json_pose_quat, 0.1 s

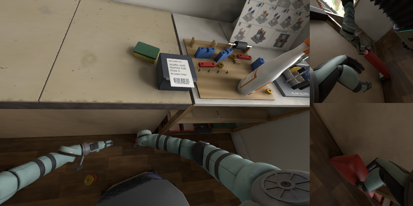R 422 -173 234, -41 -19 -89, 90 -23 -36, 2, tips 9 27 103, 14 44 104, 2 40 101. L 449 76 279, 3 -37 -93, -9 92 -37, 35, tips 12 -15 104, 18 -63 105, 4 -63 105. Base. Head -22 36. Camera 317 -33 1056, 38 -30 -88, -33 -93 18
{"right": {"position": [0.422, -0.173, 0.234], "rotation": [0.057, -0.752, -0.617, 0.225], "gripper": 0.002, "thumb": [0.009, 0.027, 0.103], "index": [0.014, 0.044, 0.104], "middle": [0.002, 0.040, 0.101]}, "left": {"position": [0.449, 0.076, 0.279], "rotation": [0.007, -0.045, 0.981, -0.190], "gripper": 0.035, "thumb": [0.012, -0.015, 0.104], "index": [0.018, -0.063, 0.105], "middle": [0.004, -0.063, 0.105]}, "base": [0.000, 0.000, 0.000], "head": [-0.383, 0.627]}

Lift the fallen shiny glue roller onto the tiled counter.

{"right": {"position": [0.422, -0.173, 0.237], "rotation": [0.050, -0.753, -0.617, 0.221], "gripper": 0.000, "thumb": [0.016, 0.060, 0.086], "index": [0.016, 0.031, 0.099], "middle": [0.004, 0.032, 0.097]}, "left": {"position": [0.449, 0.075, 0.279], "thumb": [0.013, -0.016, 0.104]}, "head": [-0.381, 0.628]}
